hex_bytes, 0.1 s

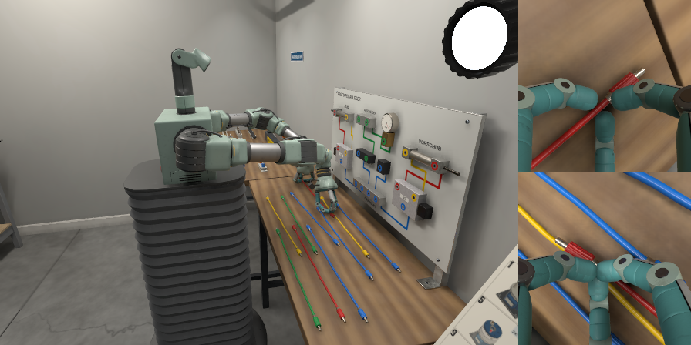R 270 601 1094, 9 89 -45, -16 46 87, 2, tips 0 -16 133, 3 -3 137, -7 -3 139. L 203 605 1456, -7 88 47, -13 -47 87, 15, tips 0 15 132, 14 -8 132, -14 -8 133. Base. Camera 610, -1 35 93, 100 4 0

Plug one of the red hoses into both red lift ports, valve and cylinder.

7FF7FD803800800800FFF8008008008008008008008008008007FD80D800800800F318007F47F48008007F3800800800800800800
